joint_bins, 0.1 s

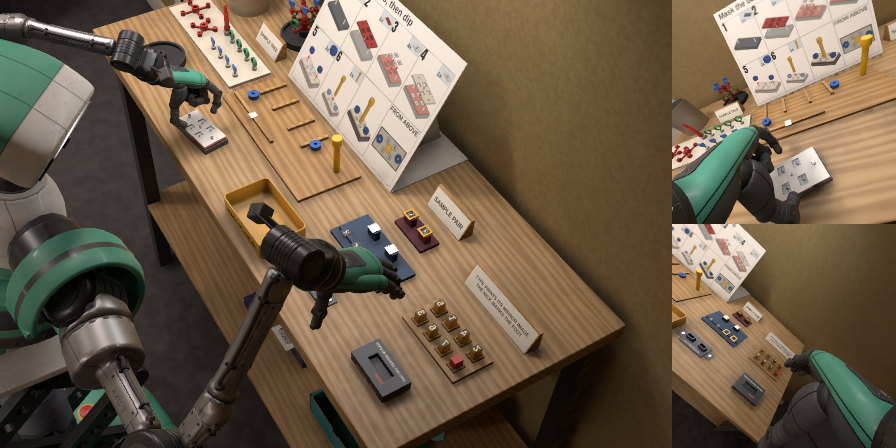R joints -49 77 108 112 95 -99 10, 365 -472 262, 0 0 -100, 100 0 0, 96, tips 15 -12 123, 21 106 124, 4 106 125, -13 107 122, -28 104 102. L joints 127 74 -116 125 68 -55 66, 510 211 45, 0 -22 -98, -100 -5 1, 39, tips 15 -10 116, 15 -83 117, 7 -44 68, -10 -42 60, -22 -40 55. Torso joints 179. Base. Camera -129 -1064 1292, 41 52 -75, 79 -61 1

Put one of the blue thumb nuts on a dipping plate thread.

128 128 128 128 128 128 128 255 128 128 128 128 128 128 128 128 128 128 128 128 128 128 128 128 128 128 128 128 128 128 105 128 128 128 128 128 128 128 128 129 128 129 129 128 128 128 128 128 128 128
